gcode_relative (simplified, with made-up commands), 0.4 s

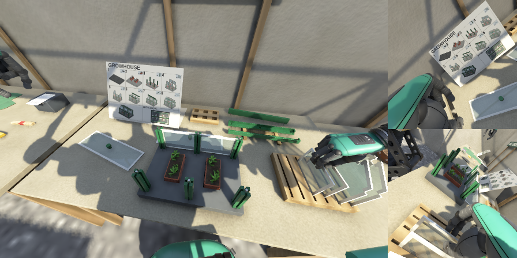R 324 -459 114, 3 11 -99, 23 97 11, 14, tips 15 32 125, 23 61 125, 6 61 125, -10 40 66, -22 39 59. L 520 440 318, 0 0 -100, -94 34 0, 19, tips 15 -23 124, 15 -70 125, 7 -44 74, -10 -40 66, -21 -39 59. Base. Head -6 37. Camera 144 -9 491, 71 -8 -70, -10 -100 1

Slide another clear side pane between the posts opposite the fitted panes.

T1 G91 G1 X0.0 Y0.0 Z0.0 A0.0 B0.0 C0.0 S2.3
T1 M100 (thumb) 0.3 6.5 0.0
T1 M100 (index) 0.0 -5.6 0.1
T1 M100 (middle) 0.2 -6.3 0.1
T2 G91 G1 X0.0 Y0.0 Z0.0 A0.0 B0.0 C0.0 S18.8
